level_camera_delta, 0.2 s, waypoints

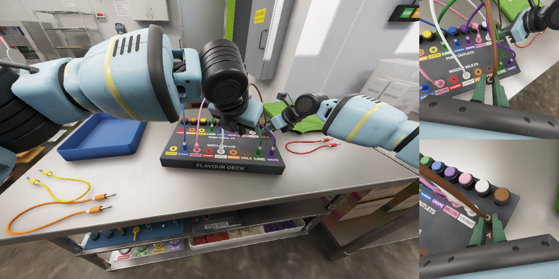R 248 343 520, -34 80 49, 82 -1 57, 14. L 90 216 338, 34 80 49, 82 1 -58, 14. Base. Head 0 37. Camera 1284, 0 60 80, 100 0 0

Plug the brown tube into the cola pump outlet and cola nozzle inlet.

R499499500500500500486 L500500500500501500486 B500500500 E499500
